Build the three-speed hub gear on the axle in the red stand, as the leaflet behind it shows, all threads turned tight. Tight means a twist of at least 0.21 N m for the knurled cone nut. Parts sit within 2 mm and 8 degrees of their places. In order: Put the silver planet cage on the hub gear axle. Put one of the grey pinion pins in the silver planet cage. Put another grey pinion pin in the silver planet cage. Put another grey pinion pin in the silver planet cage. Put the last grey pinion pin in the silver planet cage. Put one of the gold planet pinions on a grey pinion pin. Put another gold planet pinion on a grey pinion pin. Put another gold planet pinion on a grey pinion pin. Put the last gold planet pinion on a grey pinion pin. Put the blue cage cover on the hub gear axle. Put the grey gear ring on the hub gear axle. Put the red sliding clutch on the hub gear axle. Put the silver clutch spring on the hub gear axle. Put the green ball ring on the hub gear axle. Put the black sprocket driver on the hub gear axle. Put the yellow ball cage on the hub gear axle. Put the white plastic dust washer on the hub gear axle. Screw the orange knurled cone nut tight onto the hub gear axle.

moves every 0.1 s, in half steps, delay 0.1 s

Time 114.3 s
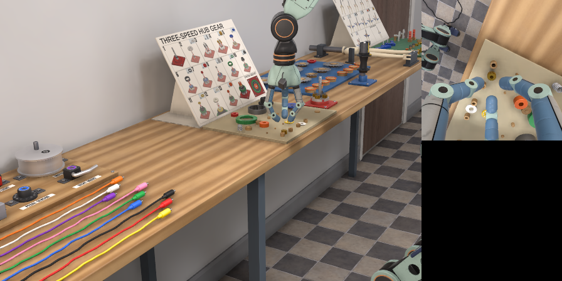C519 R545624647500600500423500563025t500479647i518510647m482510647e601495639

R499536498
R500534500
R500524500
R500516500t500505500i496498500m506497499
R500508500
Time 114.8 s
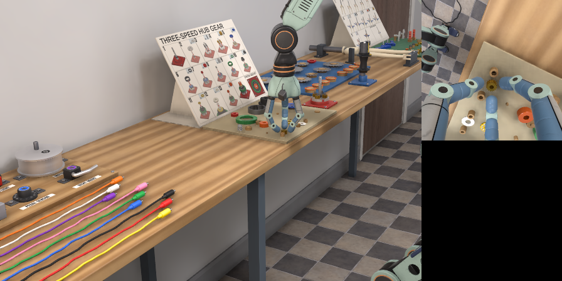C519 R545632646500600500423500563025t500479647i518510647m482510647e597499640

R500504500t500505500i495497500
Rt500505500i495497500m504497500
Rt500505500i495497500m504498500
Rt500501500i495497500m500499500
Rt500503498i496498497m503498498
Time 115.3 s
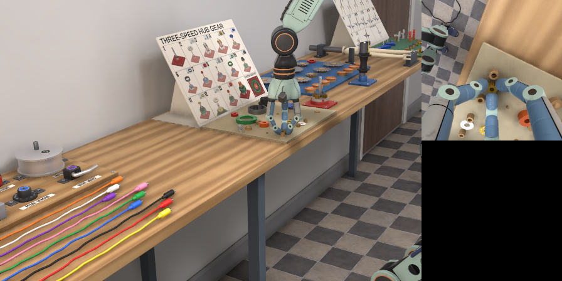C519 R544633646500600500423500563012t500486647i513507647m488507647e596500640

Rt500506496i492495494m508495495
Rt500510495i489494493m512493493
R500498500
R500488500m511494494
R501476504t500508496
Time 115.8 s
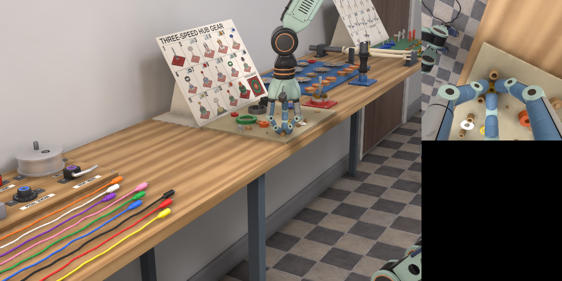C519 R545633646500600500423500563010t500487646i511507646m489506646e596500640

R508462514500494500500
R517450531500486500500
R527442551500474500500
R535440567500462500500
R538442577500454500500
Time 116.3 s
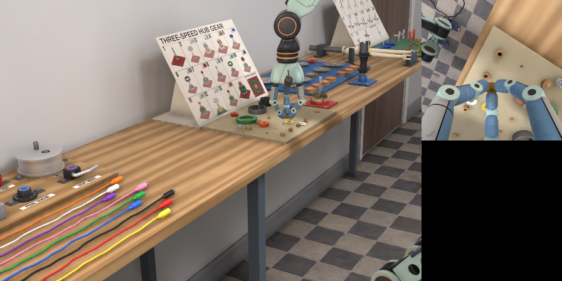C519 R548622653500600500416500554010t500487646i511507646m489506646e605493642

R539444580499452498500
R542446584501448498500
R542448584502446499500
R541452582502448499500
R543454586501446498500
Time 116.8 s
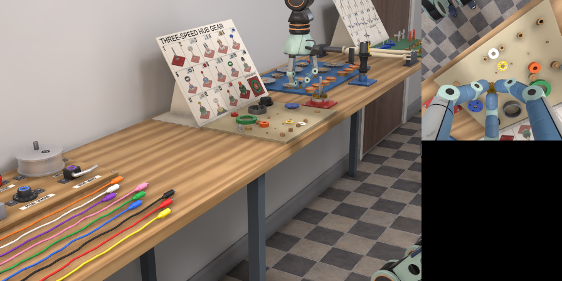C519 R561605678500600499400500505010t500487646i511507646m489506646e621485647

R543460586501446498500
R543462586500446500500
R543466586500444500500
R545472587502444499500
R546480589502444499500
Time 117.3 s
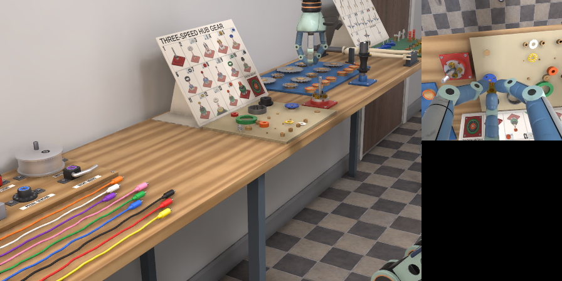C519 R572595699500600499409499460010t500487646i511507646m489506646e626484651

R546490589502444499500
R543510586502448499500
R538536579501454498500
R526568555502470499500
R512590528502488499500i491493495
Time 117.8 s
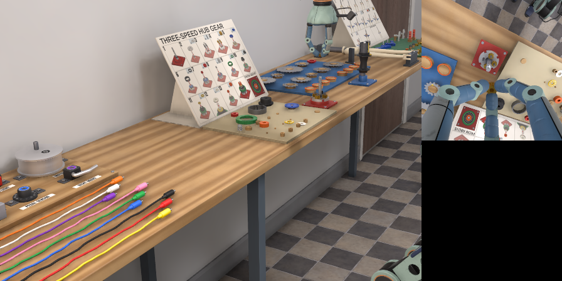C519 R584596723500600499439499421010t500487646i511507646m489506646e627489661

R505592509502496499500
R500576500
R499554498
R499534498
R500514500
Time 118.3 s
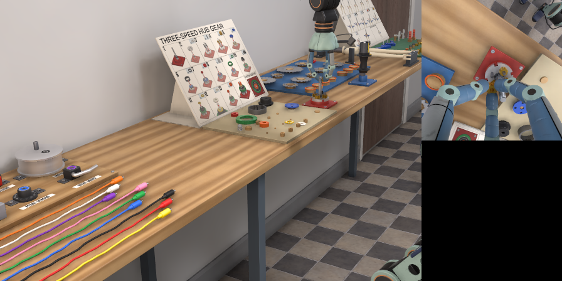C519 R586618726500600499444500417010t500487646i512506646m490507646e621498671

R500504500
hold
Ri489495495m510493494
hold
R499506498
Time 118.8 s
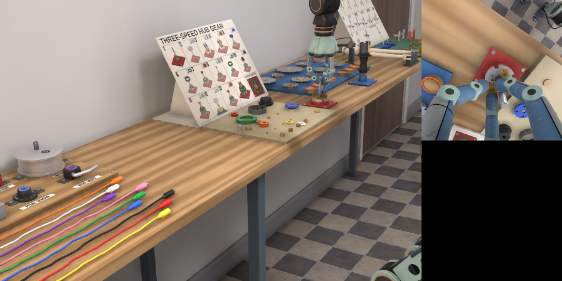C519 R586619726500600500444500417010t500487646i512507646m489506646e621498672

R498514499
R498522501
R498524501
R499522498
R499516498
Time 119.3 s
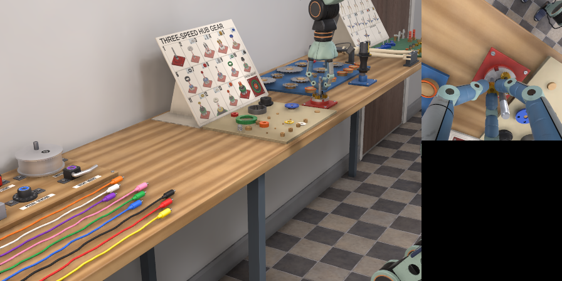C519 R585624726500600500444500417010t500487646i511507647m489506646e620500673

hold
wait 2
R500498500t500504498i495497497m506497497
R500496500t500499500i499500500m501500500
R500496500t500498500i502501500m498501500
R500496500t500497500i503502500m497502500
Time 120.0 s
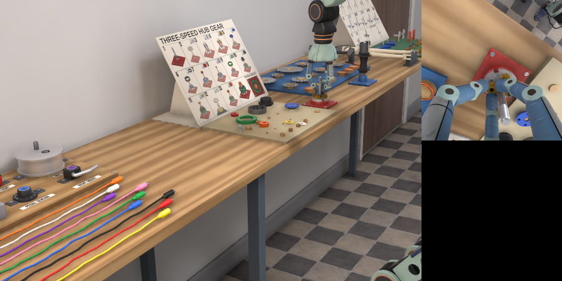C519 R585625726500600500444500417011t500486646i512507647m489507646e619501674

hold
Ri502501500m498501500
Rt500499500m498501500
Rt500499500
hold
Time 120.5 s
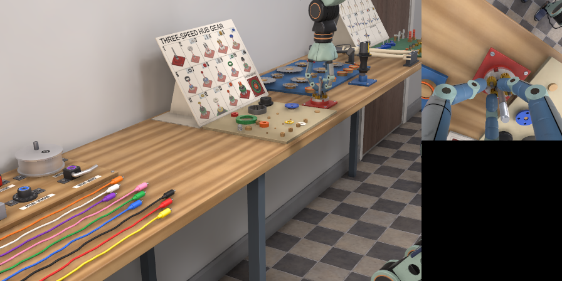C519 R585624726500600500444500417018t500483646i515509647m486508646e619500673

hold
hold
hold
hold
R500486500
